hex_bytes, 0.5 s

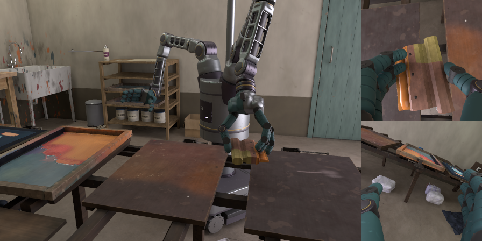R -333 473 2105, -32 7 -94, -88 -39 27, 202, tips 0 -119 232, 37 116 235, 0 116 235, -37 116 235. L 256 422 1065, -8 81 -58, -95 12 29, 97, tips 0 71 232, 37 -49 234, 0 -54 234, -37 -81 234. Camera 548, 0 28 96, 100 1 0

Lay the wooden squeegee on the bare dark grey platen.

8008007FF8008008000008008008008008008008008008008008008007202198D788780E76A98B800800800800800800800800800800800800
